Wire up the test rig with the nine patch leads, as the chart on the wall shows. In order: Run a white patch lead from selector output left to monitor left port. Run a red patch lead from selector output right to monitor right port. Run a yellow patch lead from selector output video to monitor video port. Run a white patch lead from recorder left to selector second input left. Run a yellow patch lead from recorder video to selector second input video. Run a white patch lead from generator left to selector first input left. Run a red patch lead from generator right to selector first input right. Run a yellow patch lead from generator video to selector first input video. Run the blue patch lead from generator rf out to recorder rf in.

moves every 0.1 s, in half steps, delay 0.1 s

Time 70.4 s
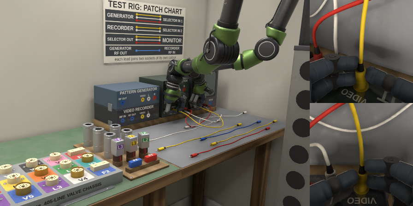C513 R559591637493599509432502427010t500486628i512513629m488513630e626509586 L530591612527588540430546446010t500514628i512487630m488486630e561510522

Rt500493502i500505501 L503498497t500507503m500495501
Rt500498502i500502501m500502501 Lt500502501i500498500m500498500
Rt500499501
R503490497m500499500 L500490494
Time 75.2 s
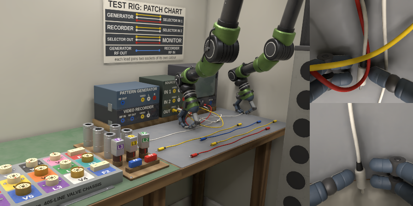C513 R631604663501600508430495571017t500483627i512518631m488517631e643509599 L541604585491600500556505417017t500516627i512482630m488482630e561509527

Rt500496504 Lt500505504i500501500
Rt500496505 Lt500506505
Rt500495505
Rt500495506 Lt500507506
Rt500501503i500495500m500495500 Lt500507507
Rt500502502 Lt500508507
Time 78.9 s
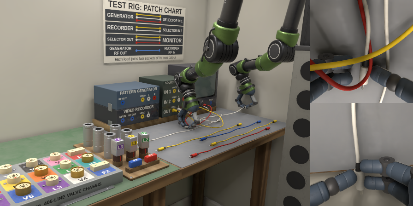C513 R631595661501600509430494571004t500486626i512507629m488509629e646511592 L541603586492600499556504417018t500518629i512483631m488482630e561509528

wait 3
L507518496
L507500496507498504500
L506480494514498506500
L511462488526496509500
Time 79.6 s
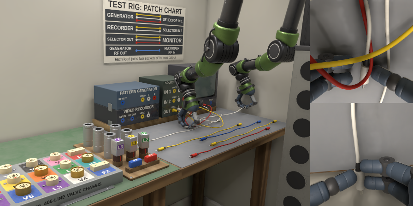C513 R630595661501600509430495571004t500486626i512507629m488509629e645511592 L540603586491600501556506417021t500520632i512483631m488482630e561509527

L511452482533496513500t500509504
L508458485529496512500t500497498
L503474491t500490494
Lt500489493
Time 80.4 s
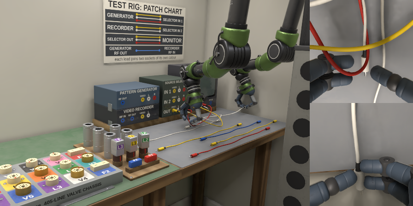C513 R630595661501600508430495571004t500486626i512507629m488509629e646511592 L542595585484597517557523421019t500519630i512483631m488482630e567513510

L503500497
L514506512493492496500
L531514534483484491500
L546520553475476487500
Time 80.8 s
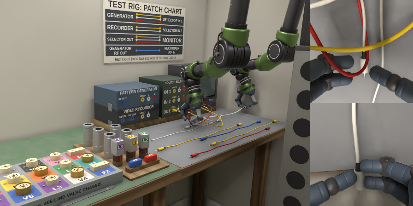C513 R630595661501600509430494571004t500486626i512507629m488509629e646511592 L544596586486598513560519422018t500518630i512483630m488482630e566512514

L550524560473472487500
L539526545480478489500i500500501
R501500498 L524530524
L512530505
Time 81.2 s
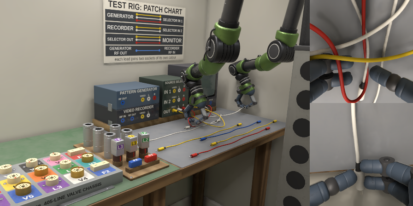C513 R630596661501600508430495571004t500486626i512507629m488509629e646511592 L550601594491600499571506429019t500518630i512482631m488482630e562508531

L503524495
L485514479
L465508461
L448506445t500501501i500501499
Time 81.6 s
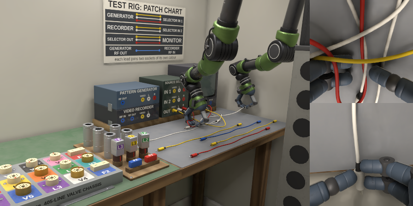C513 R631595661501600509430494571004t500486626i512507629m488509629e646511592 L549604592492600499571505430017t500517628i512483631m488482630e562508531

L439504437498500501500i500501499
L451504448t500503502
hold
L488510483
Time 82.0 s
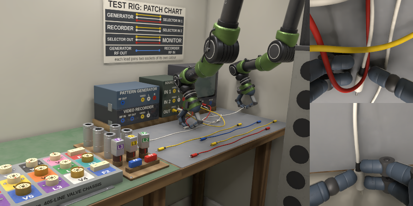C513 R631596661501600508430495571004t500486626i512507629m488509629e646511592 L542604585492600499571505430016t500517628i512483630m488482630e561509526

L495516491t500504503i500499500
L498518492
Lt500505504
L496516493t500506505
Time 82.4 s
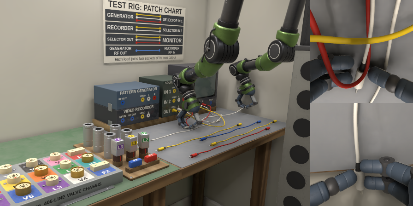C513 R631596661501600509430494571004t500486626i512507629m488509629e646511592 L541604584492600498571505430016t500516627i512483630m488482630e560509526

Lt500506506i500500501
Lt500507506
Lt500504504m500501500
Lt500500502i500501500m500502499
Lt500498500i500503499m500504498
L496510493m500503499
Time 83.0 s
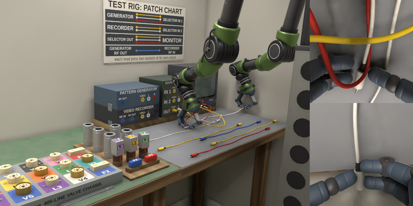C513 R631596661501600509430494571004t500486626i512507629m488509629e646511592 L541604584492600498571504430015t500516626i512483629m488484630e560509526

L496494493
L496476493503502503500
L496460493511508507500t500500502
L498452492520514511500t500504503i500497502m500497502
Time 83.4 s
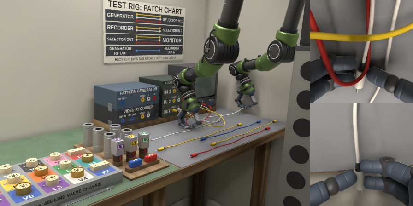C513 R630596661501600508430495571004t500486626i512507629m488509629e646511592 L540603584491600499571505429011t500514627i512486629m488486629e562510522

L498454488525518513500
L498462488525516513500m500497501
L498476492517510509500
L499488496
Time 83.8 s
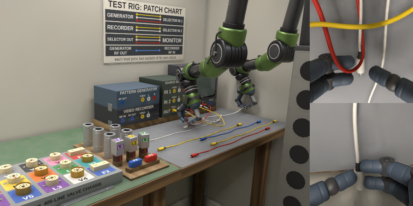C513 R631595661501600509430494571004t500486626i512507629m488509629e646511592 L540596583485598513563520425018t500518629i512483631m488483631e566512510

Li500499500
hold
hold
hold
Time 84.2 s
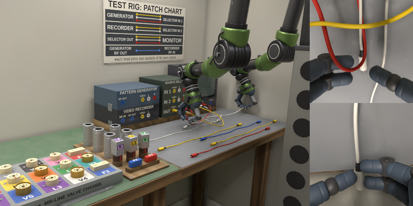C513 R630596661501600508430495571004t500486626i512507629m488509629e646511592 L540595583484598516562522425018t500518629i512483631m488483630e567513510

hold
hold
L501500496
hold
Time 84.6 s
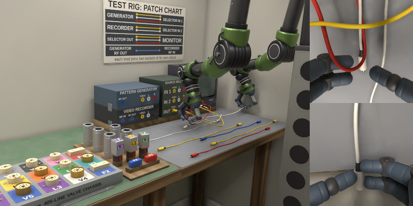C513 R631595661501600509430495571004t500486626i512507629m488509629e646511592 L540595583484598516562522425019t500518629i512482631m488483630e567513509

Li500501500
hold
hold
hold
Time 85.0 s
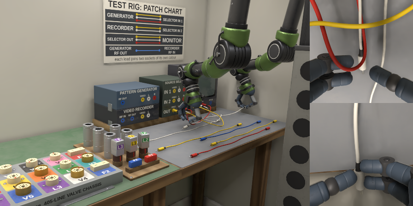C513 R630595661501600509430495571004t500486626i512507629m488509629e646511592 L540595583484598515562522425018t500518629i512483631m488483630e567513509

hold
L496508501493492496500
L493516504483482491500
L489524505476474489500
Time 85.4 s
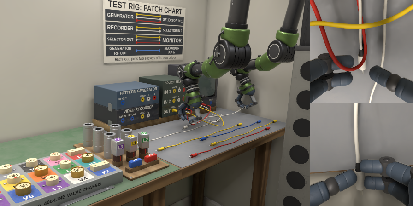C513 R631595661501600509430495571004t500486626i512507629m488509629e646511592 L540596583485598513564520426018t500518629i512483631m488483630e566512512

L490526507475472487500
L493530504483480491500
L496532501490488495500
L499536496
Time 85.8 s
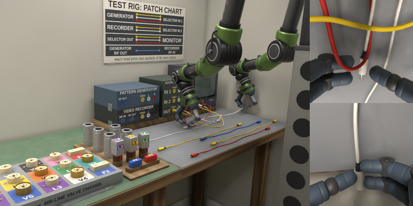C513 R630596661501600508430495571004t500486626i512507629m488509629e646511592 L538600584490600499574506434018t500518629i512483631m488483630e561510523

L501534496
L501524496
hold
Lt500502503
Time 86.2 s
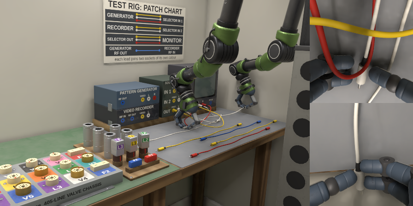C513 R631595661501600509430494571004t500486626i512507629m488509629e646511592 L538604583491600498575505434017t500517627i512483630m488483630e560509525

Lt500503503
Lt500500501i500502499m500502499
Lt500498500i500504499m500504498
Lt500495499i500505498m500506498
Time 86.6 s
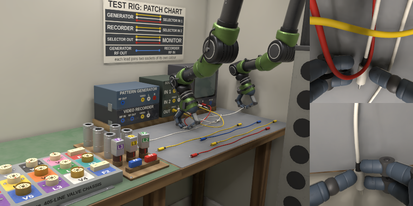C513 R631596661501600509430494571004t500486626i512507629m488509629e645511592 L538604583492600498575505434017t500517626i512483629m488483630e560509525

Lt500495499i500505499m500505498
L498500501502500501500
L500478500502502501500t500499502i500501501m500501500
L502456499510506505500t500503504i500498502m500498501
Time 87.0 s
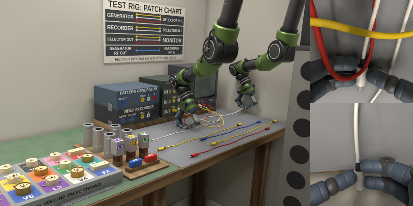C513 R631596661501600509430495571004t500486626i512507629m488509629e646511592 L538605583491600498575505434009t500513625i512487628m488488629e560509525

L506436498522512510500t500504504i500497502m500497502
L508442493526512511500i500496501m500496501
L506462494519508509500t500503501i500497501m500496501
hold
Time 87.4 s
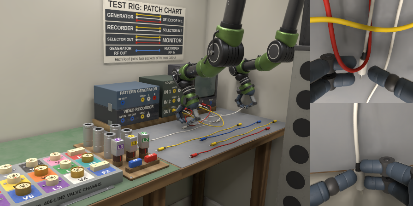C513 R631595661501600509430495571004t500486626i512507629m488509629e646511592 L539596584487599509571516432015t500517629i512485630m488485630e565512513

hold
hold
Li500499500
L501498498
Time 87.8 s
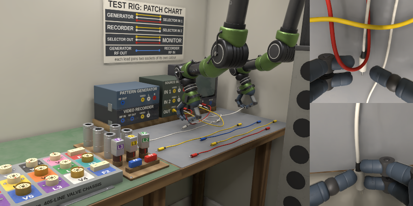C513 R630596661501600508430495571004t500486626i512507629m488509629e646511592 L539595584486598512570518431018t500518629i512484630m488483630e565512512

hold
hold
L497508497493496496500
L494518495486494494500
